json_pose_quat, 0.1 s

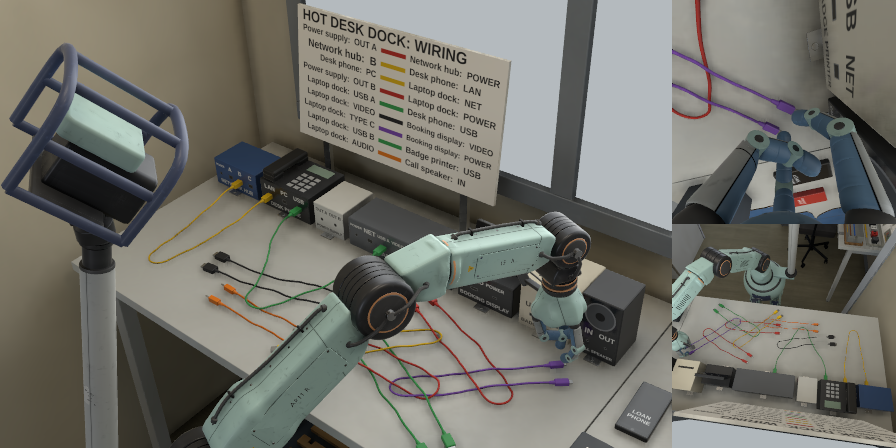R 597 -254 48, 4 -4 -100, 69 -72 6, 28, tips 0 28 102, 16 9 147, -17 10 147. Base. Camera -488 -768 1179, 59 57 -58, 66 -75 -7
{"arm": {"position": [0.597, -0.254, 0.048], "rotation": [0.028, 0.927, 0.373, 0.009], "gripper": 0.028, "thumb": [0.000, 0.028, 0.102], "index": [0.016, 0.009, 0.147], "middle": [-0.017, 0.010, 0.147]}, "base": [0.000, 0.000, 0.000]}

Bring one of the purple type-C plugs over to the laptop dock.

{"arm": {"position": [0.597, -0.252, 0.044], "index": [0.017, 0.009, 0.146]}}
